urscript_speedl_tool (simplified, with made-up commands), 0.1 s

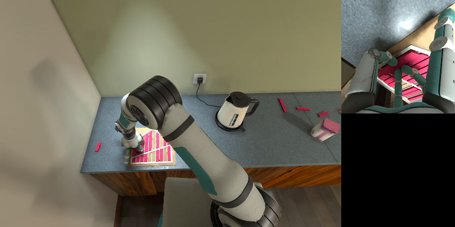R -204 877 392, 0 100 0, 100 0 4, 17, tips 0 -17 133, 109 -36 133, 9 13 133, -9 13 133, -107 -35 134. Base. Camera 905, 0 81 59, 100 0 0

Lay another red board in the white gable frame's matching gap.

speedl(in_tool([0.005, 0.001, 0.016, 0.00, -0.01, 0.05]), a=5)
rq_move(231)
set_thumb([0.000, 0.000, 0.000])
set_index([0.000, 0.000, 0.000])
set_middle([0.000, 0.000, 0.000])
set_ring([0.000, 0.000, 0.000])
set_little([0.000, 0.000, 0.000])
set_base([0.000, 0.000, 0.00])
